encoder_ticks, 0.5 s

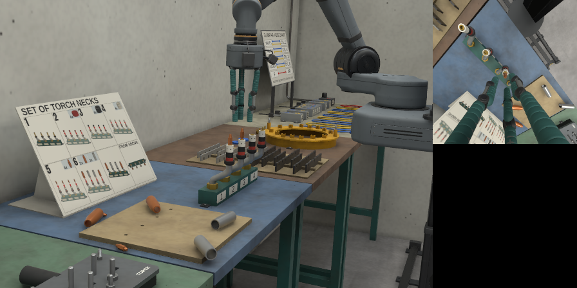R joints 27 -68 21 105 -18 63 -66, 461 158 223, 1 -1 -100, -100 -2 -1, 31. Torso joints 887. Base. Camera -127 1627 475, 40 -89 -21, -91 -42 3
2351,1271,2291,3239,1847,2766,1295,31,887,0,0,2048

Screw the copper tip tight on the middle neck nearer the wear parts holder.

2364,1256,2319,3264,1868,2703,1118,31,887,0,0,2048
